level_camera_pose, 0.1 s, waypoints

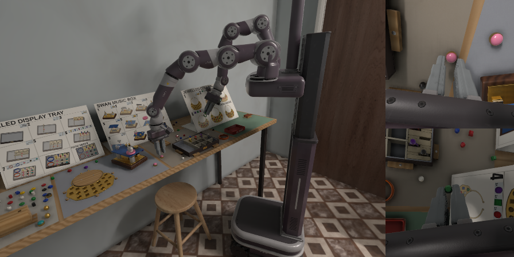R 62 363 1205, -49 85 -20, -75 -29 59, 11. L -200 461 898, 1 100 1, -78 1 -63, 18. Base. Camera 497, -3 36 93, 100 7 0
R515591551451585480425471559011 L450615475501600501422501437018 B500500500

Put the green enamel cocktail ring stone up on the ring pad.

R511594544451584476427476565000
